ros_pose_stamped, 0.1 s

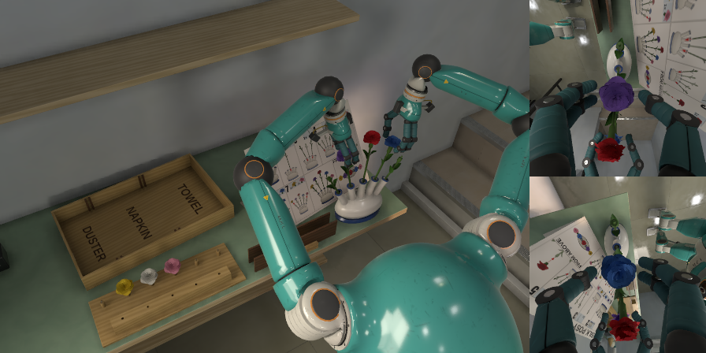R 485 -240 278, -1 23 -97, -100 6 2, 58, tips 0 -38 145, 12 36 146, -12 37 146. L 496 -80 277, -5 -28 -96, 100 -6 -3, 58, tips 0 38 145, 12 -36 146, -12 -37 146. Base. Camera -327 519 1159, 66 -28 -70, -40 -92 -1
right_pose: {position: {x: 0.4854, y: -0.2400, z: 0.2780}, orientation: {x: -0.680, y: 0.724, z: 0.089, w: 0.078}}
right_gripper: {position: 0.0576}
right_thumb: {thumb_x: 0.0000, thumb_y: -0.0381, thumb_z: 0.1449}
right_index: {index_x: 0.0115, index_y: 0.0364, index_z: 0.1461}
right_middle: {middle_x: -0.0115, middle_y: 0.0369, middle_z: 0.1462}
left_pose: {position: {x: 0.4961, y: -0.0799, z: 0.2771}, orientation: {x: 0.719, y: 0.680, z: -0.113, w: 0.086}}
left_gripper: {position: 0.0578}
left_thumb: {thumb_x: 0.0000, thumb_y: 0.0381, thumb_z: 0.1451}
left_index: {index_x: 0.0115, index_y: -0.0364, index_z: 0.1462}
left_middle: {middle_x: -0.0115, middle_y: -0.0371, middle_z: 0.1461}
base: {forward: 0.0000, left: 0.0000, turn_left: 0.000}

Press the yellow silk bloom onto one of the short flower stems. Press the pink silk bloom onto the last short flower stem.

right_pose: {position: {x: 0.4853, y: -0.2399, z: 0.2778}, orientation: {x: -0.680, y: 0.724, z: 0.090, w: 0.077}}
right_gripper: {position: 0.0602}
right_thumb: {thumb_x: 0.0000, thumb_y: -0.0395, thumb_z: 0.1449}
right_index: {index_x: 0.0115, index_y: 0.0381, index_z: 0.1460}
right_middle: {middle_x: -0.0115, middle_y: 0.0385, middle_z: 0.1462}
left_pose: {position: {x: 0.4960, y: -0.0799, z: 0.2770}, orientation: {x: 0.719, y: 0.681, z: -0.113, w: 0.086}}
left_gripper: {position: 0.0603}
left_thumb: {thumb_x: 0.0000, thumb_y: 0.0396, thumb_z: 0.1451}
left_index: {index_x: 0.0115, index_y: -0.0381, index_z: 0.1462}
left_middle: {middle_x: -0.0115, middle_y: -0.0391, middle_z: 0.1461}
